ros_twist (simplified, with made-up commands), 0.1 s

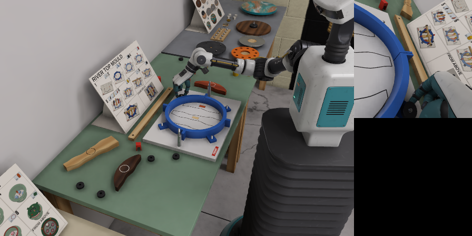R 482 -464 48, 0 0 -100, 91 42 0, 14, tips 13 27 125, 16 66 126, 6 45 70, -10 42 62, -21 41 56. Base. Camera 442 907 970, 4 -79 -61, -100 -4 -1

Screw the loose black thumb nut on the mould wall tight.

twist: {linear: {x: 0.000, y: 0.000, z: 0.000}, angular: {x: 0.00, y: 0.00, z: 0.00}}
gripper: {position: 0.017}
thumb: {thumb_x: 0.005, thumb_y: -0.025, thumb_z: 0.004}
index: {index_x: 0.002, index_y: 0.024, index_z: 0.004}
middle: {middle_x: 0.000, middle_y: 0.000, middle_z: 0.000}
ring: {ring_x: 0.000, ring_y: 0.000, ring_z: 0.000}
little: {little_x: 0.000, little_y: 0.000, little_z: 0.000}
cmd_vel: {linear: {x: 0.000, y: 0.000}, angular: {z: 0.00}}
